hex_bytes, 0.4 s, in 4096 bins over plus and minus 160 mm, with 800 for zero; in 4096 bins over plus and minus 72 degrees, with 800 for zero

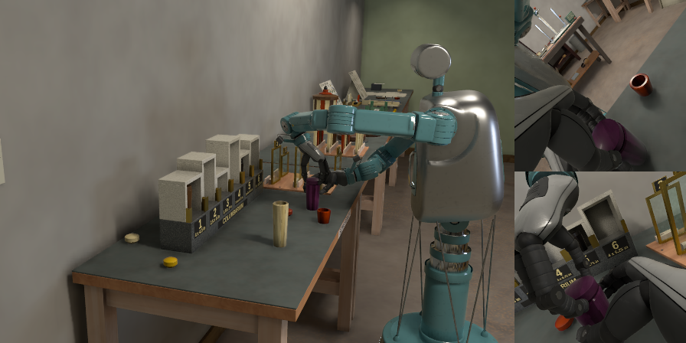R 213 549 1900, -64 37 -67, -72 0 69, 56, tips 15 11 125, 22 82 126, 4 82 125. L 210 509 1894, -1 100 0, -84 0 55, 42, tips 15 -17 124, 21 -75 126, 4 -73 125. Base. Camera 612, 0 25 97, 100 -1 0

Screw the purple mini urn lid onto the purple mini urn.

8008048038008008006AA80080080080080080080080080083F8017F57FE80079585F7E38CF81C8067628187FE7B580D800800800
